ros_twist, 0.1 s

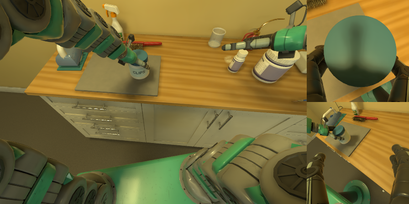R 368 -346 315, 67 52 -53, 43 -85 -30, 126, tips 0 -75 146, 12 74 147, -12 74 147. L 561 -26 128, 45 -40 -80, -66 -75 0, 90, tips 0 56 146, 12 -51 147, -12 -51 147. Camera 20 -12 580, 56 -9 -83, -17 -99 0

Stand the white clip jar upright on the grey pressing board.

right_twist: {linear: {x: 0.000, y: 0.000, z: 0.000}, angular: {x: 0.00, y: 0.00, z: 0.00}}
right_gripper: {position: 0.126}
right_thumb: {thumb_x: 0.000, thumb_y: 0.000, thumb_z: 0.000}
right_index: {index_x: 0.000, index_y: 0.000, index_z: 0.000}
right_middle: {middle_x: 0.000, middle_y: 0.000, middle_z: 0.000}
left_twist: {linear: {x: 0.150, y: 0.184, z: -0.023}, angular: {x: 0.01, y: 0.03, z: 0.15}}
left_gripper: {position: 0.075}
left_thumb: {thumb_x: 0.000, thumb_y: 0.000, thumb_z: 0.000}
left_index: {index_x: 0.000, index_y: 0.000, index_z: 0.000}
left_middle: {middle_x: 0.000, middle_y: 0.000, middle_z: 0.000}
